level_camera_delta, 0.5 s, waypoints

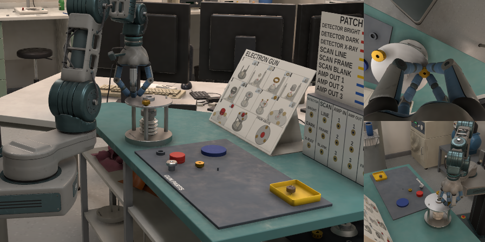R -154 469 1878, 0 100 -1, -6 0 100, 21, tips 0 -20 155, 20 0 156, 0 20 156, -20 0 156. Base. Camera 625, 0 29 96, 100 -2 0

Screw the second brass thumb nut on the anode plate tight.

R501498501500629500486t500507496i486500493m500486493r514500493 B500500500
